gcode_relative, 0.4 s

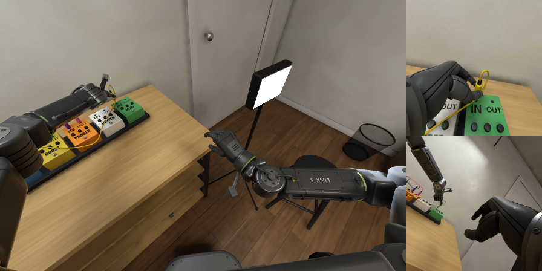R 443 -62 162, 68 46 -56, 47 32 83, 15, tips 13 20 104, 13 59 106, 5 37 62, -8 34 56, -18 33 50. L 792 340 119, 65 -32 -69, -46 -89 -2, 3, tips 14 -28 104, 14 -49 106, 6 -38 52, -9 -36 47, -18 -35 42. Base. Head -6 49. Camera 132 -9 554, 65 -7 -76, -11 -99 0

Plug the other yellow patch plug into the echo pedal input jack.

T1 G91 G1 X0.0 Y0.0 Z0.0 A0.0 B0.0 C0.0 S15.0
T2 G91 G1 X-0.1 Y0.3 Z-7.0 A-0.2 B-0.6 C-0.1 S0.5
